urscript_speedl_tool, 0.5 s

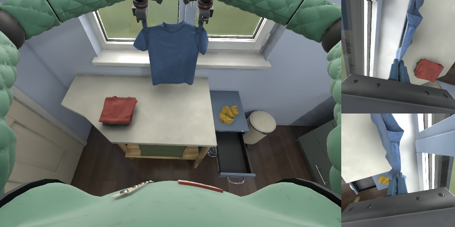R 155 427 796, 1 98 18, 4 -18 98, 3. L -134 428 805, 0 99 17, -4 17 -98, 3. Base. Head 0 57. Camera 1637, 0 85 53, 100 0 0

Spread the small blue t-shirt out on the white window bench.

speedl(in_tool([0.000, -0.008, 0.004, -0.01, 0.00, 0.00]), a=5) # right
rq_move(254) # right
speedl(in_tool([0.000, 0.007, 0.006, 0.02, 0.00, -0.01]), a=5) # left
rq_move(255) # left
set_base([0.000, 0.000, 0.000])
set_head([0.00, 0.00])
